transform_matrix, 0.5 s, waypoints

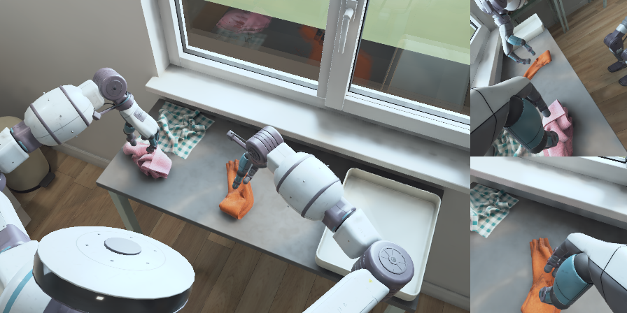R 716 67 76, -44 31 -84, 89 0 -46, 32, tips 21 32 153, 30 84 155, 6 84 155. L 681 407 132, -3 24 -97, -13 96 24, 19, tips 21 -31 153, 23 -86 154, 9 -54 93. Base. Camera -31 -322 1315, 53 29 -80, 42 -91 -4
right matrix: 0.142 0.886 -0.442 0.716 0.952 0.001 0.307 0.067 0.273 -0.464 -0.843 0.076; gripper: 0.032; thumb: 0.021 0.032 0.153; index: 0.030 0.084 0.155; middle: 0.006 0.084 0.155
left matrix: -0.991 -0.127 -0.030 0.681 -0.130 0.961 0.242 0.407 -0.002 0.244 -0.970 0.132; gripper: 0.019; thumb: 0.021 -0.031 0.153; index: 0.023 -0.086 0.154; middle: 0.009 -0.054 0.093
base: 0.000 0.000 0.000

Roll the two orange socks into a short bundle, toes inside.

right matrix: -0.074 0.948 -0.311 0.697 0.986 0.117 0.122 0.054 0.152 -0.298 -0.943 0.108; gripper: 0.054; thumb: 0.021 0.021 0.153; index: 0.030 0.095 0.155; middle: 0.006 0.096 0.155
left matrix: -0.991 -0.127 -0.030 0.680 -0.130 0.962 0.242 0.407 -0.002 0.243 -0.970 0.132; thumb: 0.022 -0.030 0.153; index: 0.023 -0.086 0.155; middle: 0.008 -0.054 0.093
